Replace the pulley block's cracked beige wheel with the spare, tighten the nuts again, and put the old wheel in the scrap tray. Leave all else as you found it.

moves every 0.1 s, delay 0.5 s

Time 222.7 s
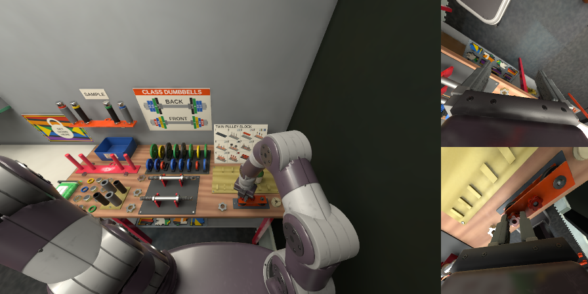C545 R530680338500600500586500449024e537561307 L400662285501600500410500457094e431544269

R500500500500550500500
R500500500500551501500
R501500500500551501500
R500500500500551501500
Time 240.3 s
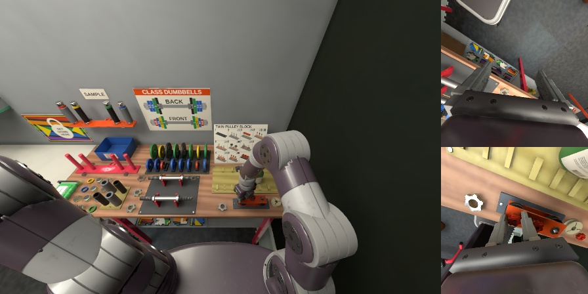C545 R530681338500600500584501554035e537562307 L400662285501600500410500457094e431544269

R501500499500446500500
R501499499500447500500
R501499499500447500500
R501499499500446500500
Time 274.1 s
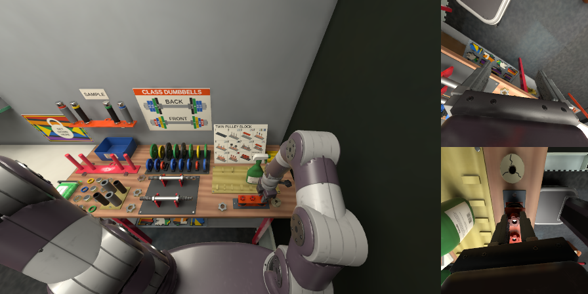C545 R555681337500600500509500400025e552561307 L400662285500600500410500457094e431544269

R500499500500550500500
R500499500501550500500
R501499500501550500500
R501499500500550501500
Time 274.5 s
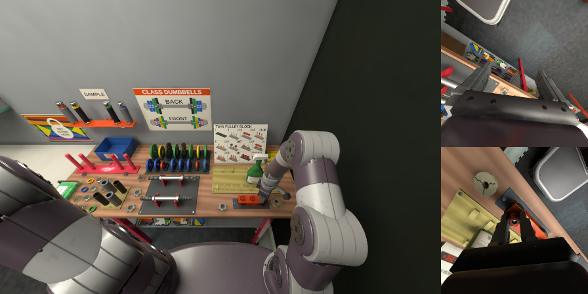C545 R555681337500600500437500423025e552561307 L400662285500600500410500457094e431544269

R501499500500551501500
R500499500501550500500
R500499500501550499500
R501499500500550500500
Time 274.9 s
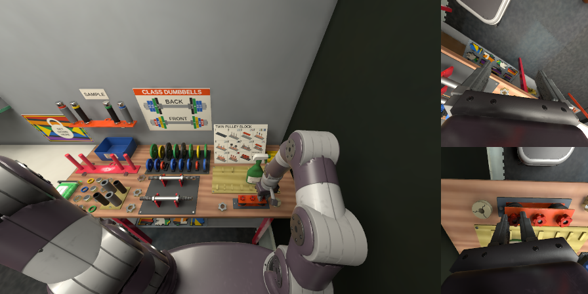C545 R555681337500600500401500489025e552561308 L400662285500600500410500457094e431544269

R501499500500551501500
R501499499501550500500
R500499499501550500500
R500499500500550500500
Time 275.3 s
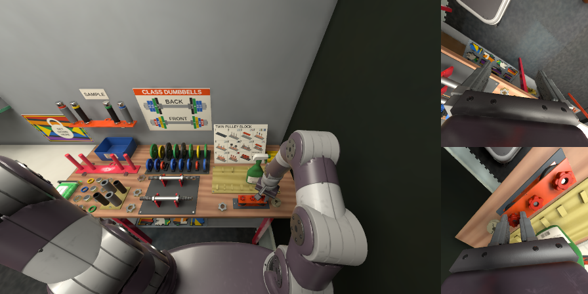C545 R555681337500600500421500561025e552561308 L400662285500600500410500457094e431544269

R501499500500550500500
R501499499500550500500
R500499499500551500500
R500499499500550500500
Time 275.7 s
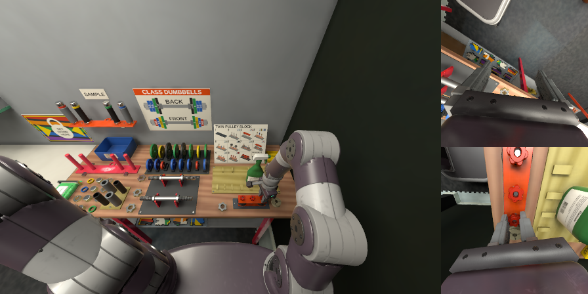C545 R555681337500600500487500599025e552561308 L400662285500600500410500457094e431544269

R500499499500550500500
R500499499500548500500
R500499499500529500500
hold
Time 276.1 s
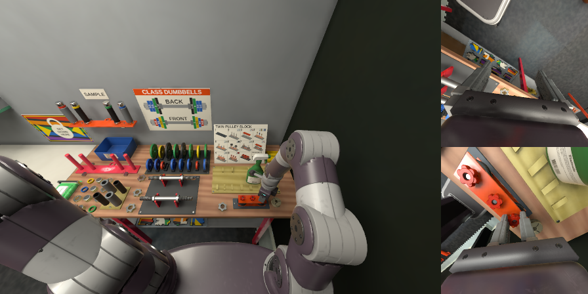C545 R555681337500600500560500580025e552561308 L400662285501600500410500457094e431544269

hold
hold
hold
hold
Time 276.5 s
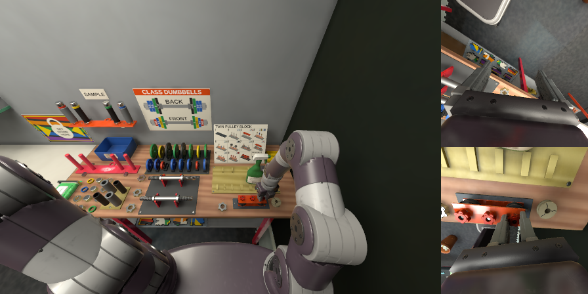C545 R555681337500600500598500521025e552561308 L400662285500600500410500457094e431544269

R500498499
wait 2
R500498499500489500510
R500498499500476500500
R500498499500462500500
R500499499500452500500
R500500499500447500500
R501500499500446500500
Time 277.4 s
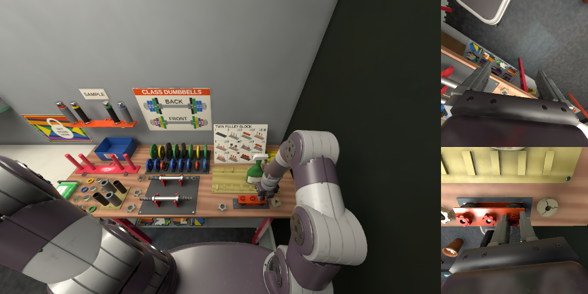C545 R555681337500600500598500518025e552561308 L400662285500600500410500457094e431544269

R501500499500446500500
R500499499500447500500
R500499499500446500500
R500500500500446500500
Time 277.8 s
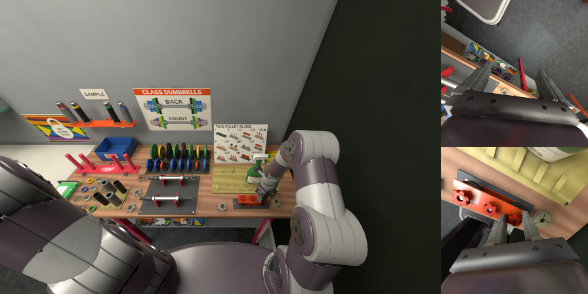C545 R555680337500600500575500567035e552561307 L400662285500600500410500457094e431544269

R501500500500446500500
R501499499500446500500
R500499499500446500500
R500500499500446499500
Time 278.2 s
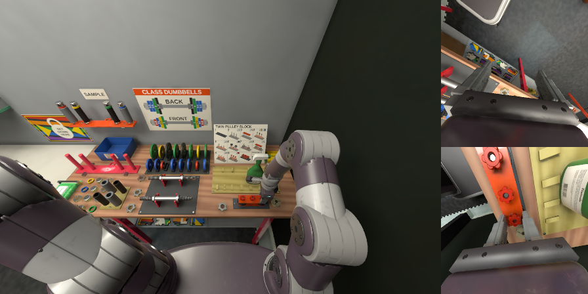C545 R555681337500600500501500600035e552561307 L400662285500600500410500457094e431544269

R500500500500446499500
R500499500500446500500
R501499499500446500500
R501499499500447500500
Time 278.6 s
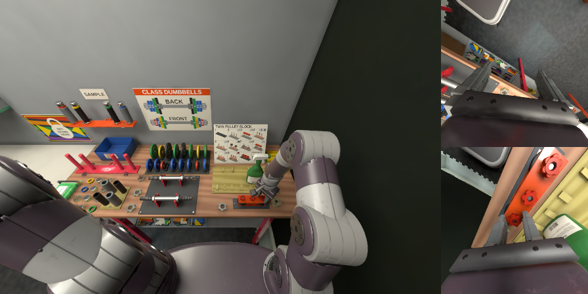C545 R555681337500600500427500568035e552561307 L400662285500600500410500457094e431544269

R500499499500446499500
R500500500500445499500
R500500500500446500500
R501499499500447500500
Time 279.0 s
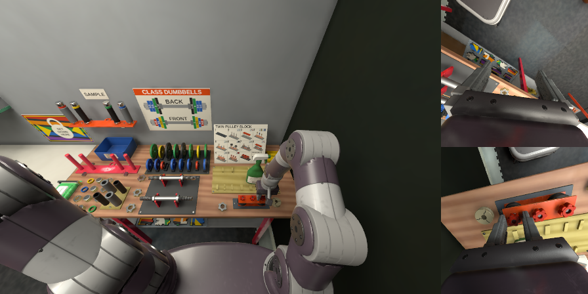C545 R555681337500600500400500492035e552561307 L400662285500600500410500457094e431544269

R501499499500446500500
R500500499500447500500
R500500500500446500500
R501499500501449500500
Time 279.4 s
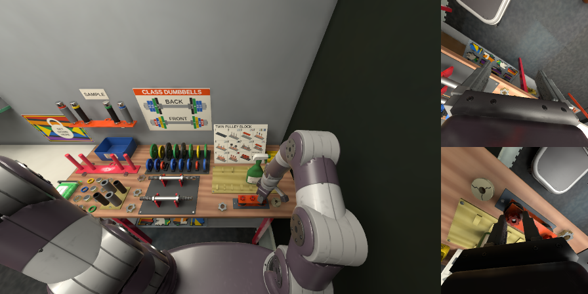C545 R555681337500600500439500421035e552561307 L400662285500600500410500457094e431544269

R501499499501465500500
R500499499500483500500
R500499499500494500500
hold
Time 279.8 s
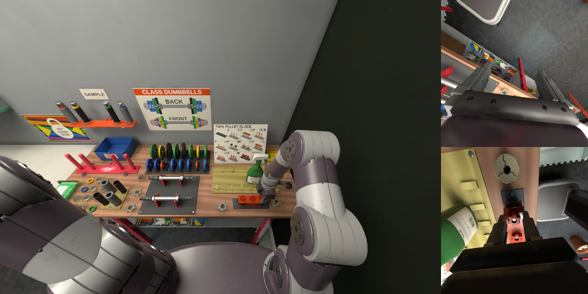C545 R555681337500600500517500401035e552561308 L400662285500600500410500457094e431544269

hold
R500500500500500500465
hold
hold
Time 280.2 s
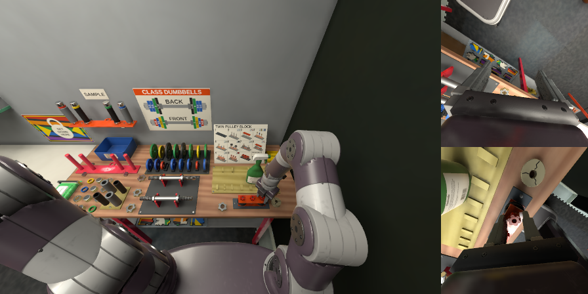C545 R555681337500600500565500424035e552561307 L400662285500600500410500457094e431544269

hold
R501500499500502500500
R501500499500512500500
R501500499500524500500
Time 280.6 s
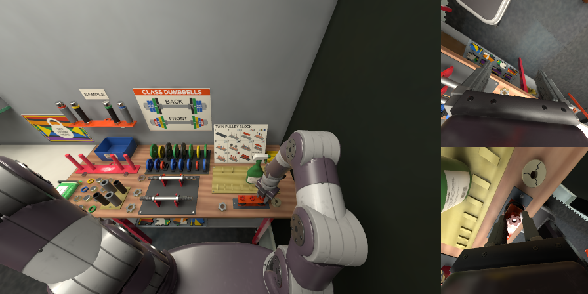C545 R555681337500600500566500425025e552561307 L400662285500600500410500457094e431544269

R500500499500536500500
R500500499500545500500
R501500499500549500500
R501500499499550500500
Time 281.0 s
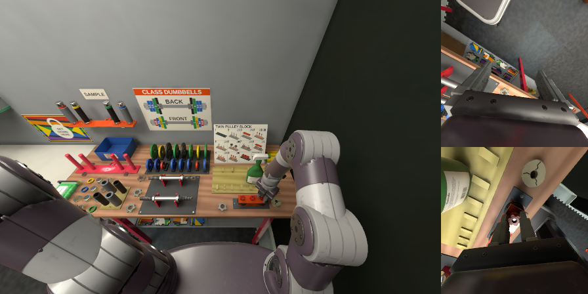C545 R555681337500600500563500423025e552561307 L400662285500600500410500457094e431544269

R501500499499551500500
R500500499500550500500
R500500499500550501500
R500500499500550501500
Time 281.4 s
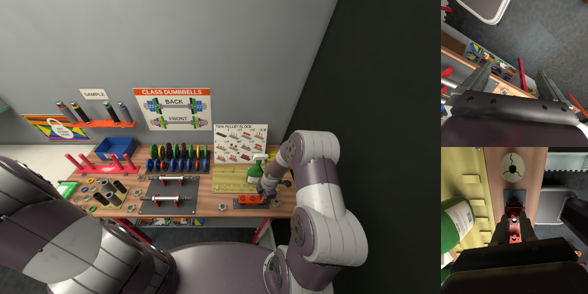C545 R555681337500600501510501400025e552561307 L400662285500600500410500457094e431544269

R500500499500550501500
R500500499500550501500
R500500499500551501500
R500500499500551501500
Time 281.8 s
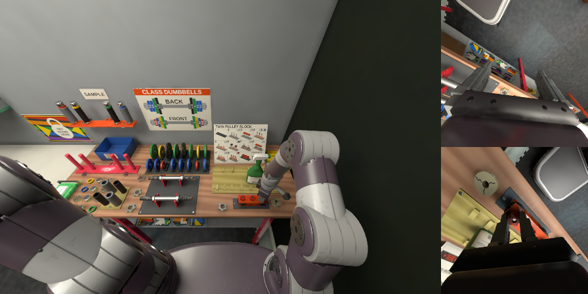C545 R555681337501600500437501422025e552561307 L400662285500600500410500457094e431544269

R500500499500550501500
R500500499500550501500
R499500499500550501500
R499500499500550501500
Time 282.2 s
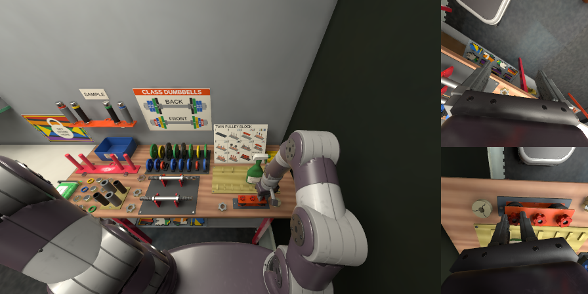C545 R555681337501600500401501488025e552561307 L400662285500600500410500457094e431544269

R499500499500550501500
R500500499500551501500
R499500499501550501500
R499500499501551500500
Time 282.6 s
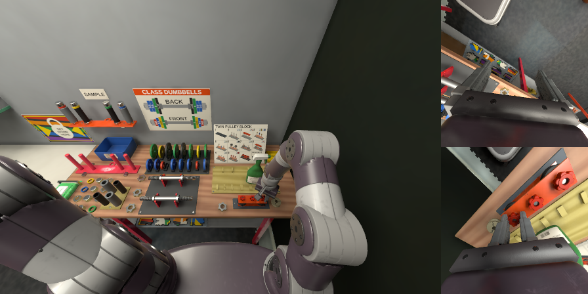C545 R555681337501600500421501561025e552561307 L400662285500600500410500457094e431544269

R499500500500550500500
R499500500500550501500
R499500500501551500500
R499500500501550500500
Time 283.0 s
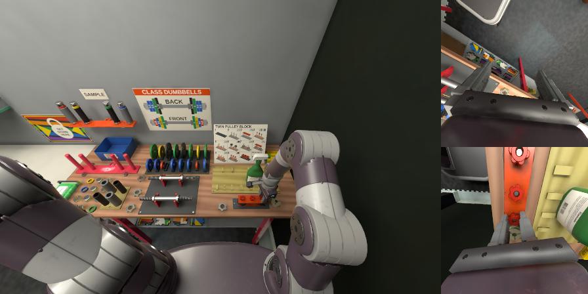C545 R555681337500600500486500599025e552561308 L400662285500600500410500457094e431544269

R499500500501542500500
R500500500500533500500
R500500499500520501500
hold
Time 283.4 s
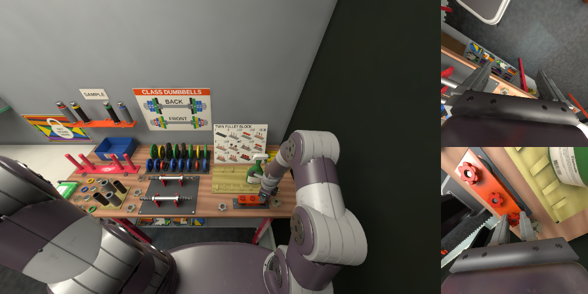C545 R555681337500600499557501582025e552561308 L400662285500600500410500457094e431544269

hold
R500500499500503500513
R500499499
R500493499
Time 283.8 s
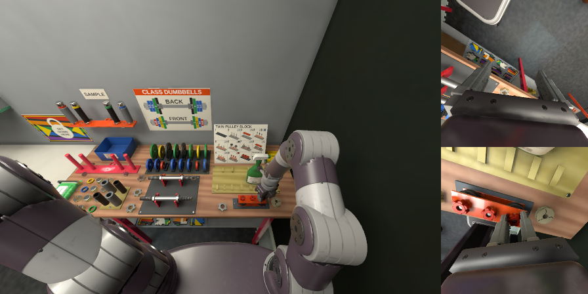C545 R555681337500600500591500542027e552561308 L400662285500600500410500457094e431544269

R502486500500503500524
R509484500500507500500
R516485499500512501500
R529495500500514500500
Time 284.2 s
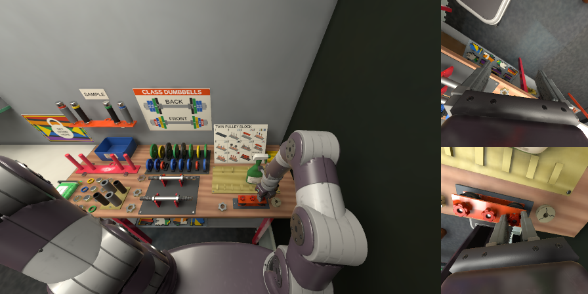C545 R555681337500600500592500539039e552561307 L400662285500600500410500457094e431544269

R539507502500514500500
R538518503500514500500
R530524502500513500500
R518521500500513499500
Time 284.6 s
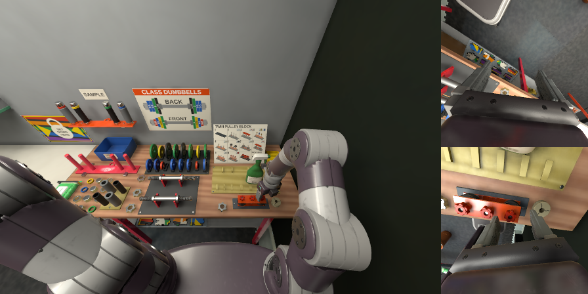C545 R558676337500600500595500531063e553558305 L400662285500600500410500457094e430544269

R509514499500513499500
R503507499
R501502499501502499500
hold
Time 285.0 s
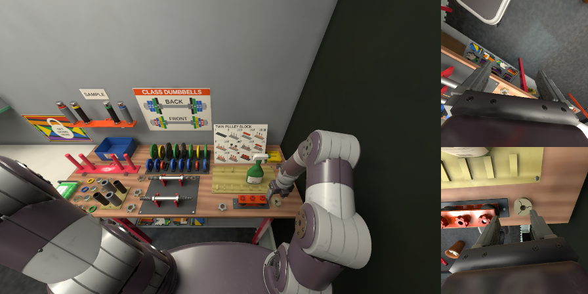C545 R573680338499600500599501510063e562561306 L400662285501600500410500457094e430544269

R500499500500500500500
hold
hold
hold
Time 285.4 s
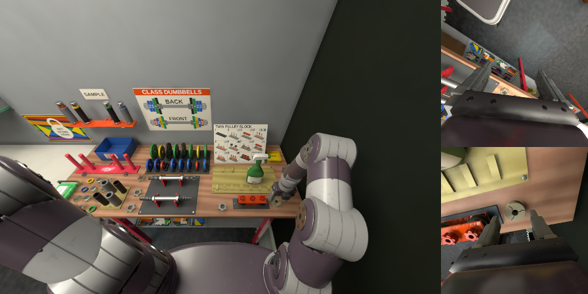C545 R576686338500600500600500496063e566566310 L400662285500600500410500457094e431544269

R501503499
R501508500
R501513500
R500516499
R500514499
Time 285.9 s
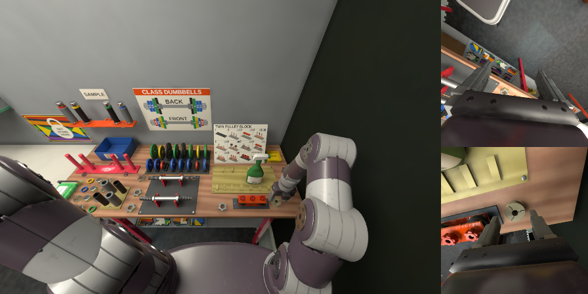C545 R576686338500600500600500495063e566566310 L400662285500600500410500457094e431544269

R500509499
R500504499
hold
hold
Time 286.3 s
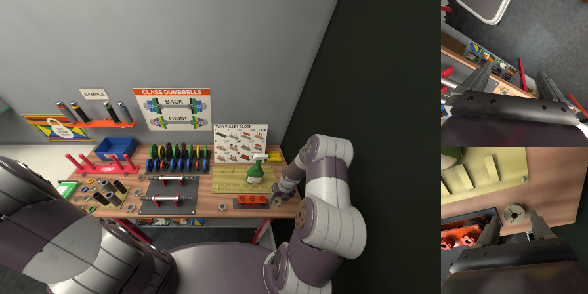C545 R577689339500600500600500495063e567569312 L400662285500600500410500457094e431544269

R500499499500500500460
R500499499500500500460
R500499500500500500460
R500499500500500500490
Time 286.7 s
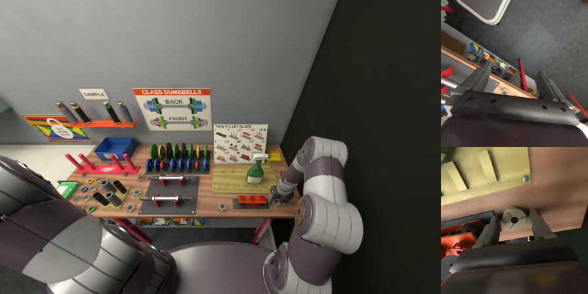C545 R577694338500600500600500495063e568573314 L400662285500600500410500457094e431544269

R500499499500500500490
R500499499500500500490
hold
hold
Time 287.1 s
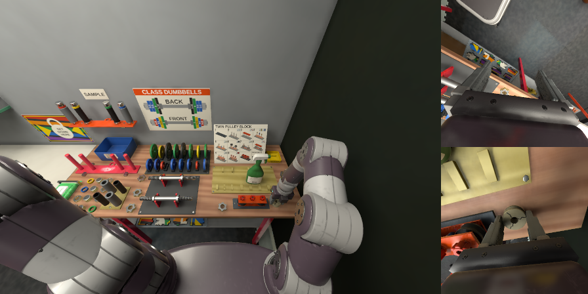C545 R577694338500600500600500495048e568573314 L400662285500600500410500457094e431544269

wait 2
R500493500
R501485501
R503477507
R506472516
R510479527
R513490537
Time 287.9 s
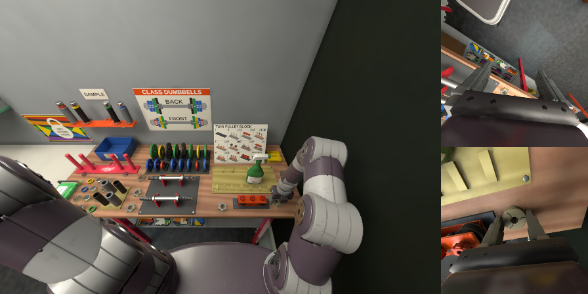C545 R577694338500600500600500495048e567573314 L400662285500600500410500457094e431544269

R515497543
R516499544501500500500
R516500544
R516500543
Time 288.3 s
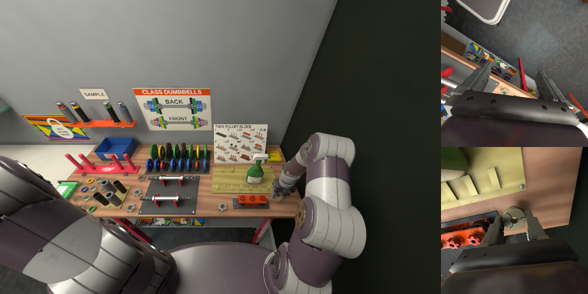C545 R579683344500600500600500495048e567567311 L400662285500600500410500457094e431544269

R514499539
R512499533
R508499523
R505499513
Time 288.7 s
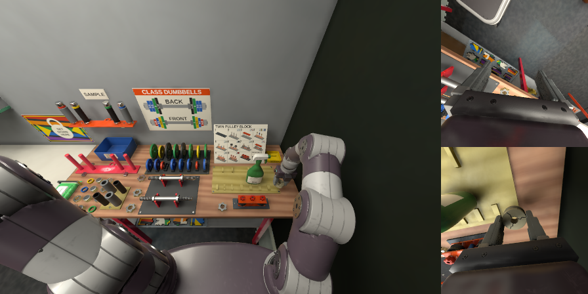C545 R585682362500600499600500495048e569573318 L400662285500600500410500457094e431544269

R502499506
hold
hold
hold
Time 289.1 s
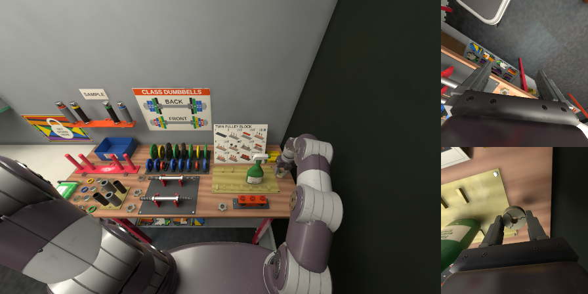C545 R591682378500600499600500495048e572584325 L400662285500600500410500457094e430544269

B504500500
B515500500
B530500500
B544500500
B552500500
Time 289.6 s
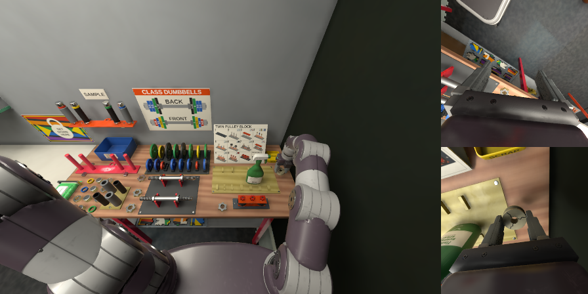C545 R592682381500600500600500495048e572587327 L400662285500600500410500457094e431544269

B554499500
B550499500
B540500499
B527500499
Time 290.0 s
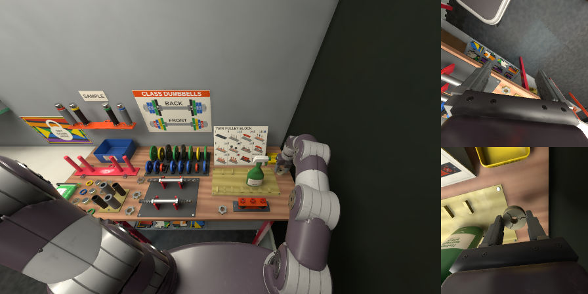C544 R592681382500600501600500495048e572587330 L400662286500600501410501457094e430544272

B512500500
hold
hold
hold
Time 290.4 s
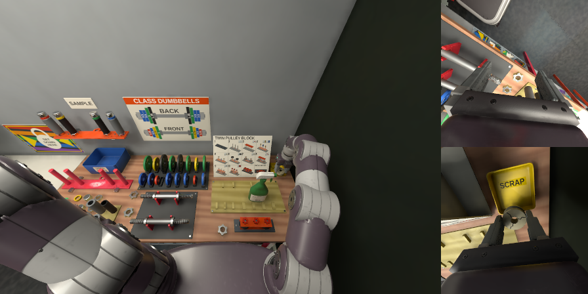C545 R592683380500600500600500495048e572587326 L400662284500600500410500457094e431544268

hold
hold
hold
hold
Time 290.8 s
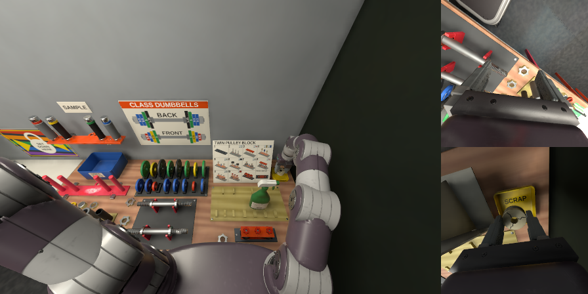C545 R592682380500600500600500495048e572587326 L400662284500600500410500457094e431544267

R502500501
R504504504
R504508505
R504511504
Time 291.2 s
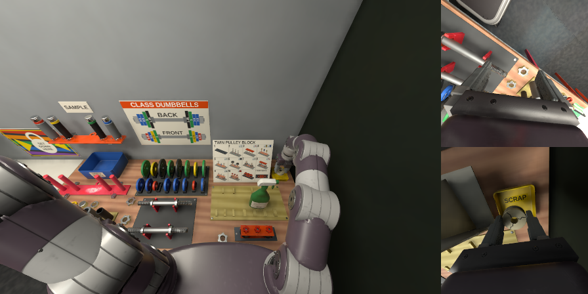C545 R592682381500600500600500495048e572587327 L400662285500600500410500457094e430544269

R502514501
R501516500
R500513499
R500509499
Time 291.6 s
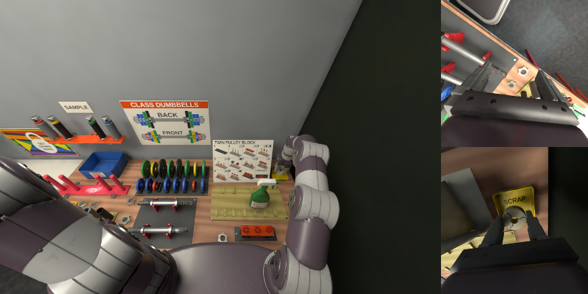C545 R593683382500600500600500495048e573589328 L400662285500600500410500457094e431544269

R499507499
R500505499
R500502499
hold
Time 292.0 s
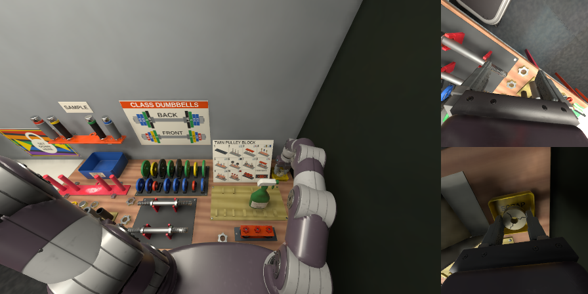C545 R594690383500600500600500495048e573595329 L400662285500600500410500457094e431544269

hold
R500502499500500500510
R500502499500500500505
hold
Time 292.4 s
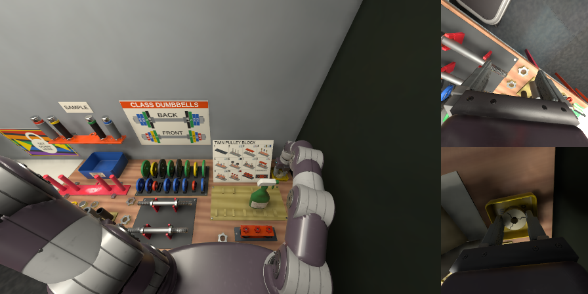C545 R594693384500600500600500495048e574597330 L400662285500600500410500457094e431544269

hold
R500495499
R500488499
R500481499
R500474498
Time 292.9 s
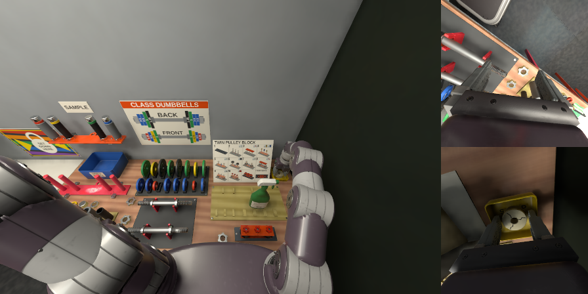C545 R594694383500600500600500495053e574598330 L400662285500600500410500457094e431544269

R499468493
R499465485
R500464480500500500540
R500465479500500500540
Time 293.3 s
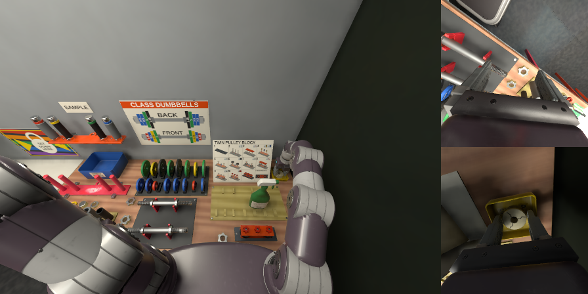C545 R594691383500600500600500495053e573596330 L400662285500600500410500457094e431544269

R500473481499500500536
R500482487
R500490493
hold
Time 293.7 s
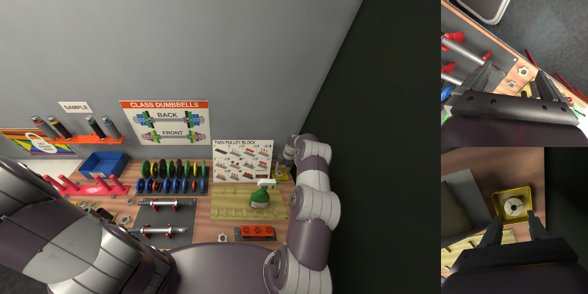C545 R594679380500600500600500495053e573585326 L400662285500600500410500457094e431544269

hold
R500499499
hold
hold
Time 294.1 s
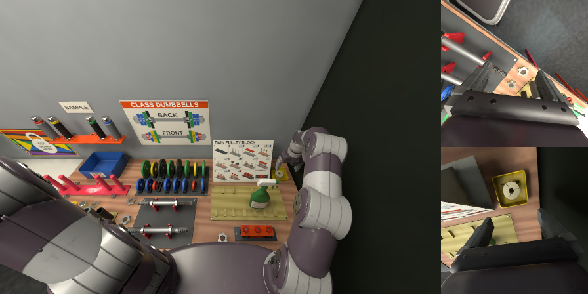C545 R593667373501600501600499495094e571573319 L400662285500600500410500457094e431544269

hold
hold
hold
hold
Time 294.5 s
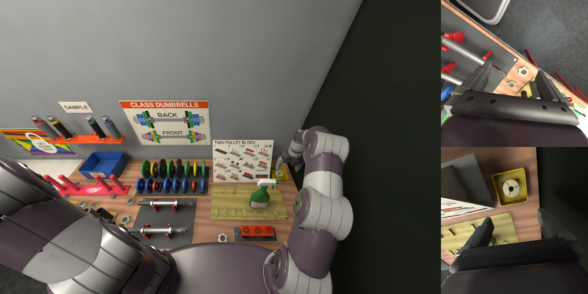C545 R593666372500600500600500495094e571572319 L400662285500600500410500457094e430544269

hold
hold
hold
hold
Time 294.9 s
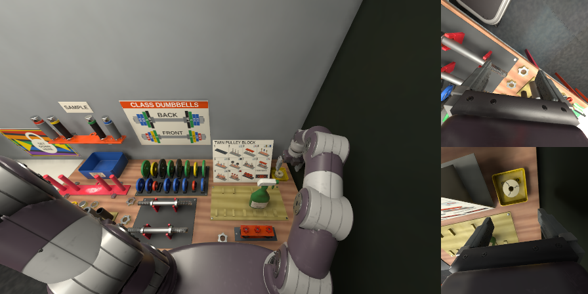C545 R593666372500600500600500495094e571572319 L400662285500600500410500457094e430544269

done
